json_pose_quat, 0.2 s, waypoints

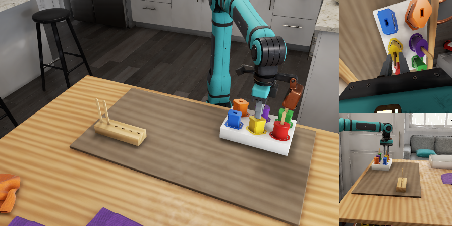R 429 363 1007, 0 0 -100, -98 -21 0, 18. Camera 1287 686 1652, -62 -52 -59, -62 78 -4
{"arm": {"position": [0.429, 0.363, 1.007], "rotation": [0.002, -0.778, 0.628, 0.000], "gripper": 0.018}}

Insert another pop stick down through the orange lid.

{"arm": {"position": [0.430, 0.363, 1.021], "rotation": [0.001, -0.778, 0.628, 0.001]}}
